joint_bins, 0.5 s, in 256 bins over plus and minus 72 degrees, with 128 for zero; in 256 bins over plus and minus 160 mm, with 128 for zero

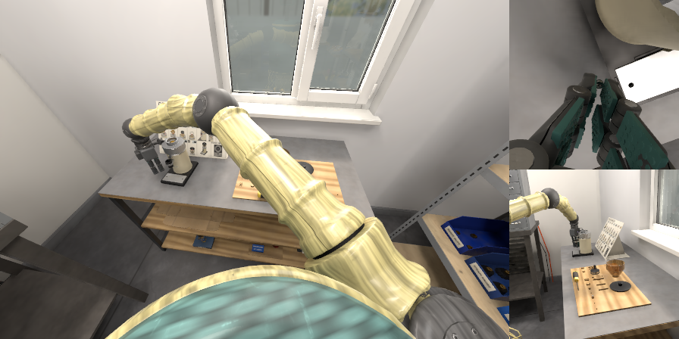R joints 106 -18 43 50 -41 -65 116, 852 296 63, 0 0 -100, -91 -41 -1, 8. Torso joints 614. Camera 129 -21 665, 69 -18 -70, -26 -97 0

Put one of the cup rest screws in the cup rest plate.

134 132 129 145 126 136 135 16 128
